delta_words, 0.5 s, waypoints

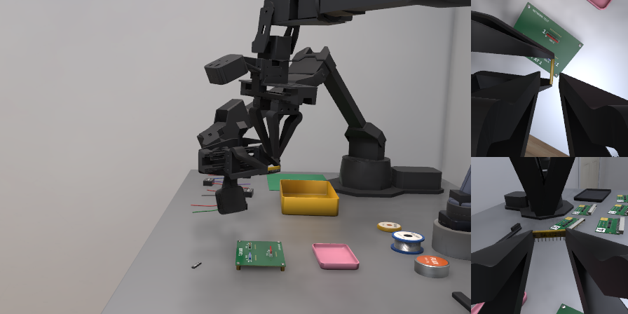R 56 143 757, 50 8 -86, -87 3 -50, 22. L 59 111 746, -3 100 4, 50 5 -86, 13. Camera 289, 0 16 99, 100 -2 0

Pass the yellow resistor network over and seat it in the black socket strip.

R right 0 close 10 L left 1 down 15 near 1 tipaway 1 tipright 1 open 1
